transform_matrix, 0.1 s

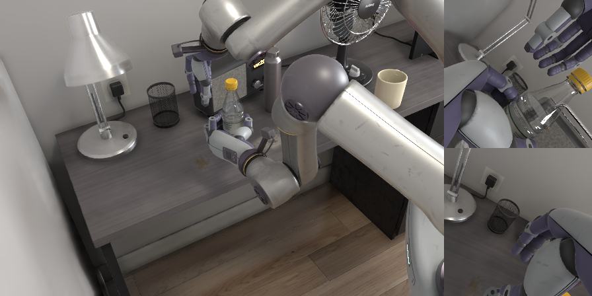R 624 -96 219, 3 6 -100, 64 -77 -2, 44, tips 16 22 137, 25 82 138, 5 82 138, -15 82 134. L 564 -128 137, 18 -98 -6, -98 -18 1, 41, tips 16 -18 137, 25 -76 138, 6 -76 138, -14 -78 133. Camera 273 655 745, 29 -71 -64, -94 -33 -7
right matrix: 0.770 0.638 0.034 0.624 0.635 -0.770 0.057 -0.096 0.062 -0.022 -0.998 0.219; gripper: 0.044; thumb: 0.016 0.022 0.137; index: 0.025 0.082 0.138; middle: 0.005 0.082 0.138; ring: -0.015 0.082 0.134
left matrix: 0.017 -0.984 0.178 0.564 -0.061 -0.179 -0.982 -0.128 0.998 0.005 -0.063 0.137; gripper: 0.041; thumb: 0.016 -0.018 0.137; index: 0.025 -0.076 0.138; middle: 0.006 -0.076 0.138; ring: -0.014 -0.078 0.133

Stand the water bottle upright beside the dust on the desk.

right matrix: 0.654 0.756 0.026 0.651 0.754 -0.655 0.050 -0.092 0.055 -0.012 -0.998 0.193; thumb: 0.016 0.022 0.136; index: 0.026 0.082 0.138; ring: -0.015 0.083 0.134
left matrix: 0.015 -0.984 0.178 0.567 -0.061 -0.179 -0.982 -0.158 0.998 0.004 -0.063 0.140; gripper: 0.027; thumb: 0.018 -0.038 0.133; index: 0.025 -0.065 0.135; middle: 0.005 -0.068 0.135; ring: -0.015 -0.075 0.133
